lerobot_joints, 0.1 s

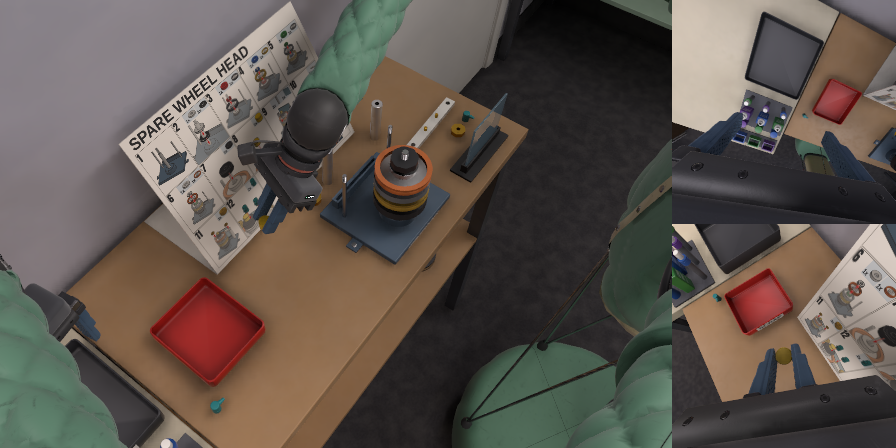R joints 88 18 -102 109 -116 53 39, 677 214 1016, 25 44 -86, 87 -49 0, 21. L joints -30 117 20 101 111 -73 20, 708 593 1186, 0 0 -100, 0 -100 0, 110. Torso joints 776. Camera 298 659 1903, 26 -47 -84, -88 -47 -1
{"right_j1.pos": 88.3, "right_j2.pos": 17.8, "right_j3.pos": -102.0, "right_j4.pos": 109.2, "right_j5.pos": -115.8, "right_j6.pos": 53.4, "right_j7.pos": 39.5, "right_grip.pos": 19, "left_j1.pos": -30.1, "left_j2.pos": 117.2, "left_j3.pos": 19.8, "left_j4.pos": 101.1, "left_j5.pos": 111.0, "left_j6.pos": -73.1, "left_j7.pos": 19.7, "left_grip.pos": 100, "t1.pos": 776.0}

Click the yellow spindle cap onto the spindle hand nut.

{"right_j1.pos": 90.4, "right_j2.pos": 23.4, "right_j3.pos": -102.1, "right_j4.pos": 116.6, "right_j5.pos": -113.5, "right_j6.pos": 53.4, "right_j7.pos": 36.8, "right_grip.pos": 0, "left_j1.pos": -30.0, "left_j2.pos": 117.2, "left_j3.pos": 19.8, "left_j4.pos": 101.0, "left_j5.pos": 111.0, "left_j6.pos": -73.3, "left_j7.pos": 19.6, "left_grip.pos": 100, "t1.pos": 774.3}
